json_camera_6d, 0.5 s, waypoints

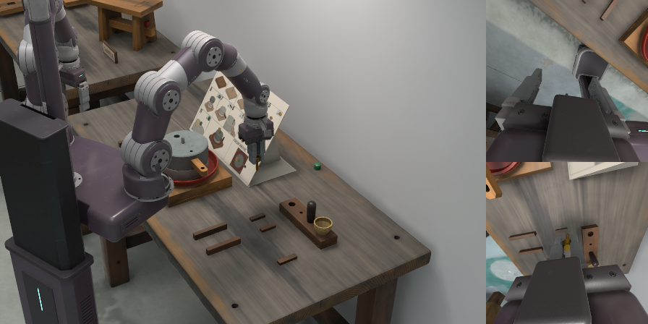R 40 -13 2217, 2 83 56, 86 -30 42, 17. L -548 -196 2382, -1 84 55, 81 33 -49, 94. Base. Camera 1395, 0 -83 -55
{"right": {"position": [0.040, -0.013, 2.217], "rotation": [-0.516, -0.469, 0.717, 0.856, -0.302, 0.419], "gripper": 0.017}, "left": {"position": [-0.548, -0.196, 2.382], "rotation": [0.590, -0.440, 0.677, 0.807, 0.328, -0.490], "gripper": 0.094}, "base": [0.000, 0.000, 0.000]}

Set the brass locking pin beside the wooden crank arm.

{"right": {"position": [-0.125, -0.096, 2.259], "rotation": [-0.509, -0.484, 0.712, 0.861, -0.288, 0.419], "gripper": 0.000}, "left": {"position": [-0.548, -0.196, 2.383], "rotation": [0.590, -0.441, 0.677, 0.807, 0.328, -0.490], "gripper": 0.094}, "base": [0.000, 0.000, 0.000]}
